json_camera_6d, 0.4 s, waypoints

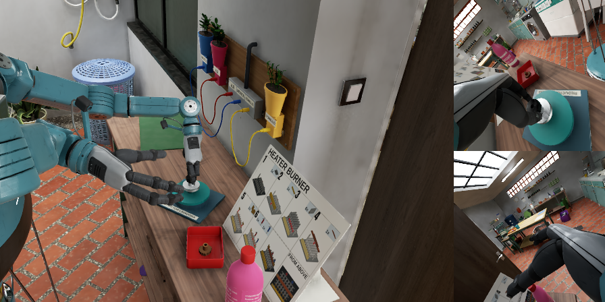R -106 38 722, 89 5 46, 36 54 -76, 96, tips 15 -12 123, 21 106 124, 4 106 125. L -114 84 1289, -4 84 54, -26 -53 81, 15, tips 16 -26 124, 15 -66 125, 7 -45 63. Base. Camera 877, 5 -84 -54
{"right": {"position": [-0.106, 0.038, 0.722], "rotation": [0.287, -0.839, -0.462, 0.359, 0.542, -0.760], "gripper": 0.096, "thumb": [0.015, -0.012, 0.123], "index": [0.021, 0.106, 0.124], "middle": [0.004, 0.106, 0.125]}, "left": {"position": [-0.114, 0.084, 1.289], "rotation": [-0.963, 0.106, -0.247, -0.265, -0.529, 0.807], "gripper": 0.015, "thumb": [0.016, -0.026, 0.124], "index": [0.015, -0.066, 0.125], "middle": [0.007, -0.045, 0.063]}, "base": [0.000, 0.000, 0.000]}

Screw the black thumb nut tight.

{"right": {"position": [-0.106, 0.038, 0.722], "rotation": [0.288, -0.839, -0.462, 0.359, 0.542, -0.760], "gripper": 0.096, "thumb": [0.015, -0.012, 0.123], "index": [0.021, 0.106, 0.124], "middle": [0.004, 0.106, 0.125]}, "left": {"position": [-0.115, 0.085, 1.288], "rotation": [-0.997, -0.070, 0.025, 0.059, -0.537, 0.841], "gripper": 0.000, "thumb": [0.017, -0.047, 0.118], "index": [0.018, -0.046, 0.119], "middle": [0.007, -0.045, 0.062]}, "base": [0.000, 0.000, 0.000]}
